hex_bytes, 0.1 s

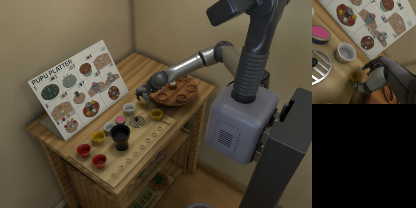R -64 928 1016, 0 100 0, -75 0 66, 28, tips 12 11 104, 13 67 105, 5 37 63, -8 34 56. Base. Camera 975, 0 68 73, 100 0 0

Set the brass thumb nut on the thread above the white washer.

8097F9834800800800BE9800800800800800800800800800800800800800800800
